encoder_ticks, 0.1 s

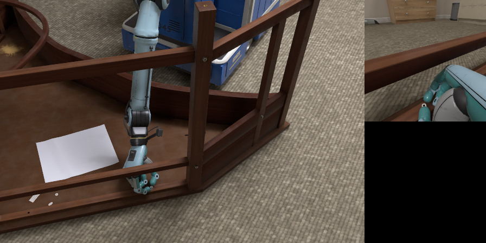R joints -17 103 28 23 -31 -25 65, 972 314 41, 3 56 -83, 100 -6 0, 3, tips 20 41 127, 22 71 130, 8 51 88, -12 48 79, -26 47 71. Camera 1666 823 1287, -60 -34 -72, -51 86 2
1857,3219,2371,2311,1700,1768,2791,3,20,41,127,22,71,130,8,51,88,-12,48,79,-26,47,71

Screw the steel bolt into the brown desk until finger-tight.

1859,3220,2366,2315,1691,1765,2798,3,20,41,127,22,71,130,8,51,88,-12,48,79,-25,47,71
